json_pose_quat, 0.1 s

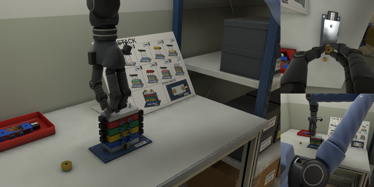R 646 -109 141, 0 0 -100, -99 10 0, 13, tips 0 -18 176, 15 18 177, -15 18 177. Base. Camera 152 330 427, 61 -71 -36, -76 -65 0
{"arm": {"position": [0.646, -0.109, 0.141], "rotation": [0.002, -0.670, 0.742, 0.001], "gripper": 0.013, "thumb": [0.000, -0.018, 0.176], "index": [0.015, 0.018, 0.177], "middle": [-0.015, 0.018, 0.177]}, "base": [0.000, 0.000, 0.000]}

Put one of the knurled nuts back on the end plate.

{"arm": {"position": [0.647, -0.111, 0.140], "rotation": [0.002, -0.506, 0.862, 0.001], "gripper": 0.000, "thumb": [0.000, 0.000, 0.168], "index": [0.015, 0.002, 0.171], "middle": [-0.015, 0.003, 0.172]}, "base": [0.000, 0.000, -0.001]}
